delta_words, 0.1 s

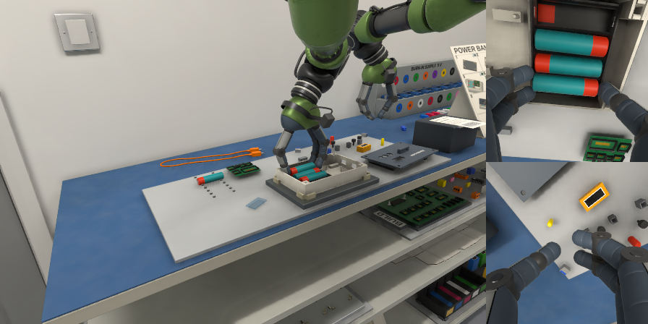R 367 203 842, 0 100 0, -100 0 -2, 12, tips 0 -15 145, 12 14 146, -12 14 146. L 114 256 620, 1 100 0, -88 1 -47, 63, tips 0 40 145, 12 -41 147, -12 -40 146. Base. Camera 308, -3 36 93, 100 7 0

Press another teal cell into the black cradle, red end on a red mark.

R right 0 open 1t500499500i500500500m500500500 L left 1 up 8 away 1 tipaway 0 open 3t500501500i500500500m500499500 B500500500
